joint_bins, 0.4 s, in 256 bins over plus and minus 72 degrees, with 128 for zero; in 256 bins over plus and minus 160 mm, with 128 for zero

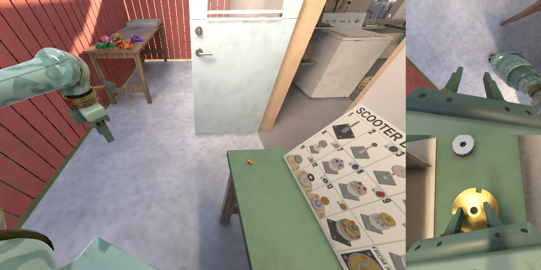R joints 89 64 -113 61 144 -47 136, 568 -506 18, 43 28 -86, 54 -84 0, 46. L joints 67 90 -54 117 131 -116 -134, 369 450 181, 1 1 -100, -34 -94 -1, 48. Torso joints 323. Base. Camera 149 29 523, 67 25 -70, 35 -94 0

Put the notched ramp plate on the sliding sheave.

128 128 128 128 128 128 128 20 128 128 128 128 128 128 128 111 128 128 128 128
